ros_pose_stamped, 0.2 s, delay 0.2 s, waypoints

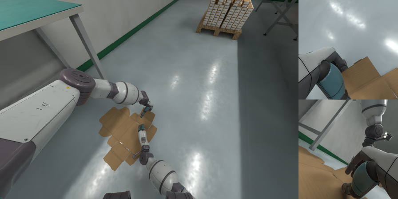R 636 72 36, 74 10 -66, 66 9 75, 29, tips 23 35 153, 30 84 155, 5 85 155. L 786 24 77, -32 24 -92, -73 56 40, 65, tips 18 17 150, 31 -64 152, 6 -72 155. Base. Head 0 55. Camera 334 0 948, 57 0 -82, 0 -100 0
right_pose: {position: {x: 0.6364, y: 0.0722, z: 0.0364}, orientation: {x: 0.599, y: 0.687, z: 0.308, w: 0.272}}
right_gripper: {position: 0.0288}
right_thumb: {thumb_x: 0.0226, thumb_y: 0.0354, thumb_z: 0.1529}
right_index: {index_x: 0.0295, index_y: 0.0844, index_z: 0.1546}
right_middle: {middle_x: 0.0053, middle_y: 0.0849, middle_z: 0.1546}
left_pose: {position: {x: 0.7859, y: 0.0237, z: 0.0775}, orientation: {x: 0.434, y: -0.877, z: -0.184, w: 0.093}}
left_gripper: {position: 0.0647}
left_thumb: {thumb_x: 0.0176, thumb_y: 0.0172, thumb_z: 0.1497}
left_index: {index_x: 0.0306, index_y: -0.0639, index_z: 0.1522}
left_middle: {middle_x: 0.0058, middle_y: -0.0719, middle_z: 0.1548}
base: {forward: 0.0000, left: 0.0000, turn_left: 0.000}
head: {pan: 0.000, tilt: 0.961}

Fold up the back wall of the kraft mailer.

right_pose: {position: {x: 0.6353, y: 0.0701, z: 0.0305}, orientation: {x: 0.602, y: 0.687, z: 0.303, w: 0.272}}
right_gripper: {position: 0.0510}
right_thumb: {thumb_x: 0.0176, thumb_y: 0.0138, thumb_z: 0.1539}
right_index: {index_x: 0.0295, index_y: 0.0845, index_z: 0.1547}
right_middle: {middle_x: 0.0053, middle_y: 0.0847, middle_z: 0.1545}
left_pose: {position: {x: 0.7839, y: 0.0298, z: 0.0735}, orientation: {x: 0.430, y: -0.869, z: -0.220, w: 0.109}}
left_gripper: {position: 0.0645}
left_thumb: {thumb_x: 0.0181, thumb_y: 0.0165, thumb_z: 0.1498}
left_index: {index_x: 0.0304, index_y: -0.0630, index_z: 0.1518}
left_middle: {middle_x: 0.0059, middle_y: -0.0730, middle_z: 0.1549}
base: {forward: 0.0001, left: 0.0000, turn_left: 0.000}
head: {pan: 0.000, tilt: 0.959}
